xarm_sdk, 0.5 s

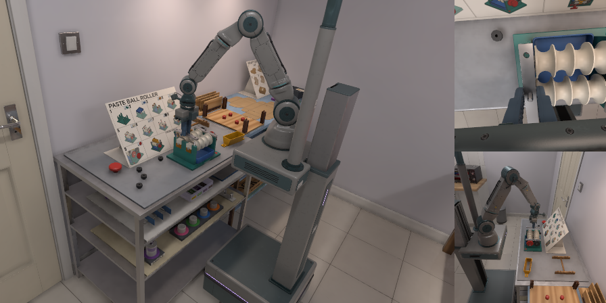R 427 227 170, 0 0 -100, 2 -100 0, 17. Base. Camera -427 1210 804, 47 -74 -48, -80 -58 12
arm.set_servo_cartesian([427.0, 226.7, 169.5, -179.8, 0.2, 1.1])
arm.set_gripper_position(134)
base.move(0.0, 0.0, 0.0)

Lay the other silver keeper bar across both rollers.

arm.set_servo_cartesian([427.2, 227.0, 161.9, -179.9, 0.2, 0.2])
arm.set_gripper_position(3)
base.move(-0.1, 0.0, 0.0)
